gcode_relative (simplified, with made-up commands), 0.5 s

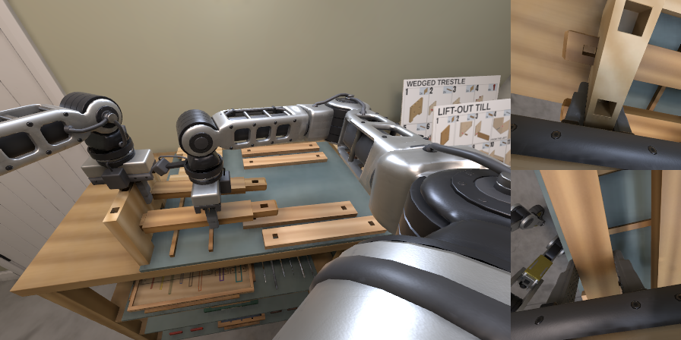R 372 -164 99, 0 1 -100, 84 -54 0, 46. L 504 -51 123, 2 1 -100, -54 -84 -2, 22. Base. Camera 104 -56 460, 57 -51 -64, -66 -75 0

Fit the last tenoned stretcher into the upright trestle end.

T1 G91 G1 X4.1 Y6.8 Z-1.1 A0.4 B-0.4 C0.0 S33.7
T2 G91 G1 X0.0 Y0.0 Z0.0 A0.0 B0.0 C0.0 S10.1
